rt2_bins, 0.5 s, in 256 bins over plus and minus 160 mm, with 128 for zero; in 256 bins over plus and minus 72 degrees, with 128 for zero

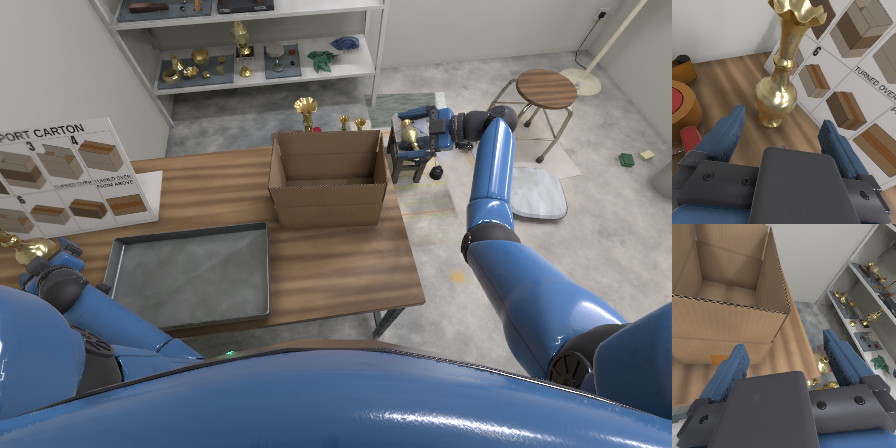R 681 -179 202, 26 86 -44, 87 -1 49, 94. L 361 681 128, 50 75 -42, 84 -53 6, 94. Base. Head 0 62. Camera 95 0 806, 47 0 -88, 0 -100 0

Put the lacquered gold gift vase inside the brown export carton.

0 130 131 130 126 121 130 0 123 134 128 133 131 128 1 128 128 128 128 128
